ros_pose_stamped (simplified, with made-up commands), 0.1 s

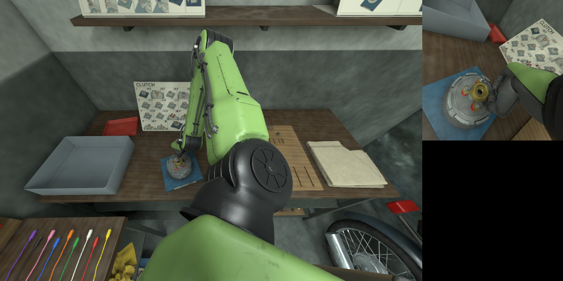R 368 -349 94, -5 1 -100, 93 -35 -5, 5, tips 18 32 106, 18 62 108, 6 43 74, -10 40 66. Base. Head -66 52. Camera 81 -68 704, 25 -56 -79, -91 -41 0
pose: {position: {x: 0.3683, y: -0.3494, z: 0.0940}, orientation: {x: -0.822, y: -0.569, z: 0.017, w: 0.019}}
gripper: {position: 0.0050}
thumb: {thumb_x: 0.0176, thumb_y: 0.0324, thumb_z: 0.1063}
index: {index_x: 0.0178, index_y: 0.0616, index_z: 0.1082}
middle: {middle_x: 0.0064, middle_y: 0.0433, middle_z: 0.0739}
ring: {ring_x: -0.0098, ring_y: 0.0401, ring_z: 0.0660}
base: {forward: 0.0000, left: 0.0000, turn_left: 0.000}
head: {pan: -1.153, tilt: 0.909}

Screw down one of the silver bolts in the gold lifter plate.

pose: {position: {x: 0.3680, y: -0.3496, z: 0.0940}, orientation: {x: -0.780, y: -0.625, z: 0.030, w: 0.029}}
thumb: {thumb_x: 0.0177, thumb_y: 0.0325, thumb_z: 0.1063}
index: {index_x: 0.0176, index_y: 0.0613, index_z: 0.1081}
middle: {middle_x: 0.0063, middle_y: 0.0437, middle_z: 0.0737}
ring: {ring_x: -0.0098, ring_y: 0.0401, ring_z: 0.0661}
